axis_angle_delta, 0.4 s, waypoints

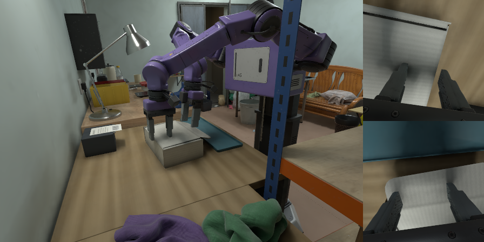R 477 22 85, 16 -1 -99, 7 100 0, 76. L 624 70 82, 5 -1 -100, 100 -7 5, 53. Base. Camera 850 636 340, -45 -83 -33, -86 50 -6

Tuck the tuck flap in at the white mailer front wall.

right position: -2.1 0.2 0.9; rotation: 0.09 1.00 0.00 4.9
left position: -0.2 0.0 -1.3; rotation: 0.61 0.79 -0.05 0.2; gripper: 5.4
base: 0.0 0.0 0.0
